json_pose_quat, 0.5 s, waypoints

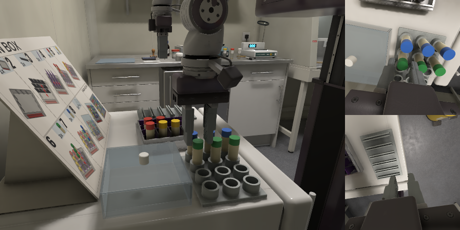R 450 -210 202, 0 0 -100, 1 -100 0, 22. L 449 216 84, 0 1 -100, -100 0 0, 31. Base. Camera 577 602 276, -18 -92 -34, -98 20 0
{"right": {"position": [0.450, -0.210, 0.202], "rotation": [0.001, 1.000, 0.003, 0.002], "gripper": 0.022}, "left": {"position": [0.449, 0.216, 0.084], "rotation": [0.003, -0.708, 0.706, 0.003], "gripper": 0.031}, "base": [0.000, 0.000, 0.000]}

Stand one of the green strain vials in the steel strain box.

{"left": {"position": [0.449, 0.215, 0.075], "rotation": [0.002, -0.709, 0.706, 0.003], "gripper": 0.017}}
